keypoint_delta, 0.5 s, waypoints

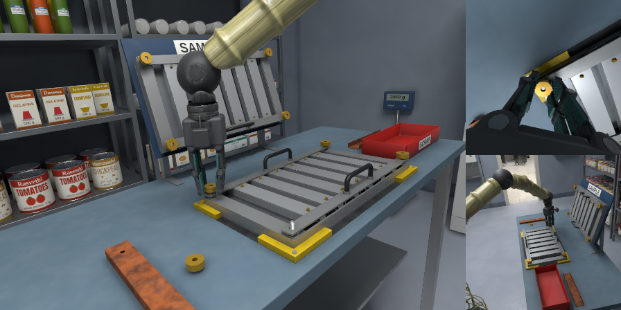R -68 236 589, -1 100 0, 99 1 -10, 27. Base. Camera 295, -2 29 96, 100 8 0

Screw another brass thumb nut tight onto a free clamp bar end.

R500499500497501527504501471 B500500500
